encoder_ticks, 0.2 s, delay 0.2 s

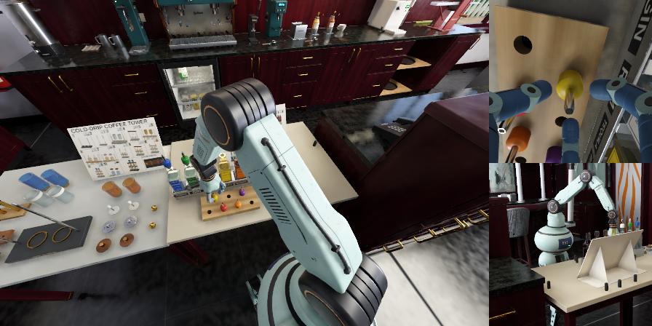R joints -18 42 104 -4 29 52, 456 157 841, -1 0 -100, 86 -50 0, 42, tips 0 -29 146, 25 15 147, -25 15 147. Torso joints 305. Base. Camera 40 179 1552, 58 -26 -77, -41 -91 0
1840,2525,3236,2005,2375,2637,42,0,-29,146,25,15,147,-25,15,147,305,0,0,2048

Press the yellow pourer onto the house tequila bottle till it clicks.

1841,2574,3225,1999,2334,2641,29,0,-22,146,19,12,146,-19,12,146,305,0,0,2048
